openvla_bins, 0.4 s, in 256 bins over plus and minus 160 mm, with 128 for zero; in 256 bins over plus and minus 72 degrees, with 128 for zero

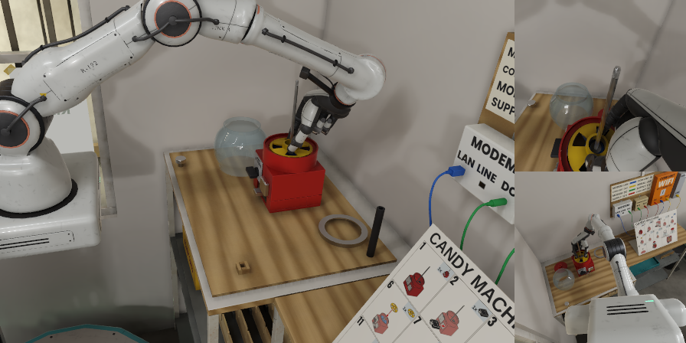R 92 -79 1176, -46 76 45, 3 -50 87, 23, tips 22 36 176, 22 96 178, 9 64 89, -15 61 80, -31 59 73. Base. Camera 701, 5 -86 -51

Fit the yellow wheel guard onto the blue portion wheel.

128 130 129 128 128 128 15 128 128 128 128 128 128 128 128 128 128 128 128 128 128 128 128 128 128
